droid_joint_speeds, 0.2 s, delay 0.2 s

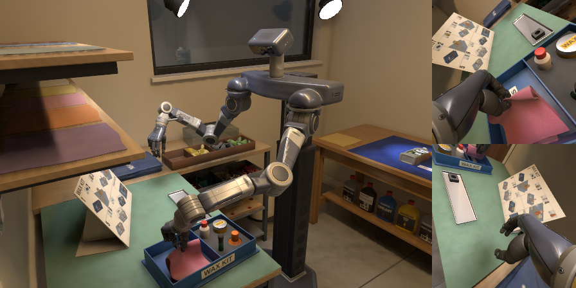R joints 75 46 -43 90 67 -99 -49, 436 -412 982, 0 0 -100, 78 62 0, 40, tips 15 19 125, 24 74 126, 6 75 126, -10 40 66, -22 39 60. L joints 23 67 -58 29 89 -81 -88, 622 193 886, 0 1 -100, -9 100 1, 0, tips 15 -31 124, 22 -47 125, 5 -46 125, -10 -43 56, -22 -42 51. Torso joints 617. Base. Camera 955 988 1576, -49 -80 -35, -85 53 -3

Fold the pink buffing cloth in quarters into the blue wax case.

[0.00, 0.00, 0.00, 0.00, 0.00, 0.00, 0.00, 0.58, 0.000, 0.000, 0.000, 0.000, 0.000, 0.000, 0.000, 0.000, 0.000, 0.000, 0.000, 0.000, 0.000, 0.000, 0.000, -0.13, -0.06, 0.02, -0.08, -0.02, 0.12, 0.00, 1.00, 0.000, 0.000, 0.000, 0.000, 0.000, 0.000, 0.000, 0.000, 0.000, 0.000, 0.000, 0.000, 0.000, 0.000, 0.000, 0.000, 0.000, 0.000, 0.00]
